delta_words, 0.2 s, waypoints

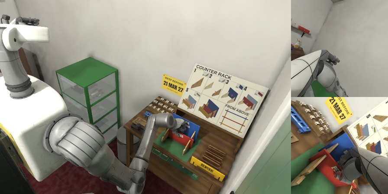R 255 873 787, 33 94 -10, 56 -11 82, 3, tips 17 40 134, 26 59 135, 6 59 135, -12 47 60. L -559 351 1044, 75 35 57, 52 23 -82, 104, tips 9 10 133, 25 -112 135, 6 -113 135, -11 -113 131. Base. Camera 947, 3 61 80, 100 -5 0

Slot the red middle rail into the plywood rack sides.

R down 1 tipaway 0 open 3t500499500i500501500m500501500r500500500 L right 0 tipaway 0
